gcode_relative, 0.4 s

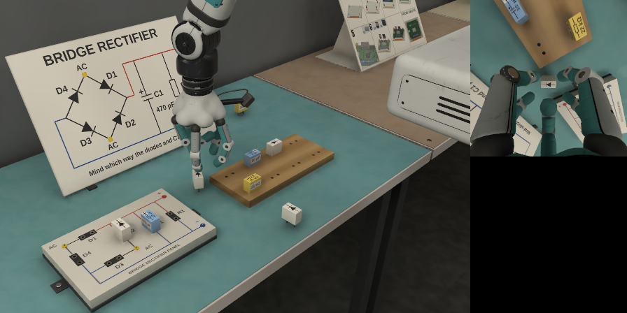R 569 192 84, 0 0 -100, -11 99 0, 45, tips 0 -37 146, 35 -11 147, 20 28 147, 12 -17 93, -33 -11 147. Camera -124 735 632, 62 -58 -53, -67 -74 1

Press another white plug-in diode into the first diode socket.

G91 G1 X0.0 Y-1.1 Z-5.1 A0.0 B0.0 C-0.3 S45.4
